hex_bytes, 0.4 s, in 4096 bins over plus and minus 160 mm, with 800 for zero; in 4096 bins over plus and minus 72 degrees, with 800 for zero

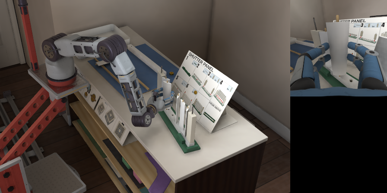R 109 1233 1733, 52 0 85, 85 0 -52, 45, tips 18 -30 146, 18 31 146, -18 31 146, -18 -30 146. Base. Camera 1404, 0 58 81, 100 0 0

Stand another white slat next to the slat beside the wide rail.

7EE7F7865800800800C27800800800800800800800800800800800800800800800
